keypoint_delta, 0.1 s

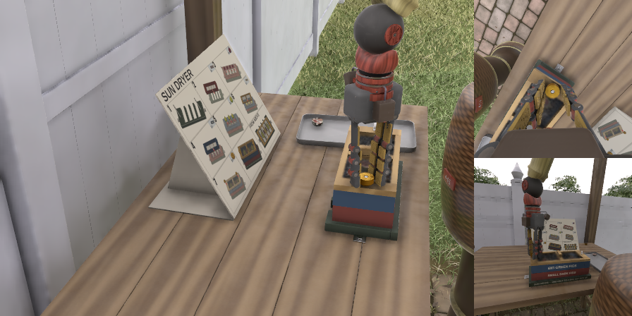R 232 545 957, 1 100 0, -94 1 -35, 33. Camera 672, -1 47 88, 100 2 0

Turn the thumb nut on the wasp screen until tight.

R501500500482500496517500505
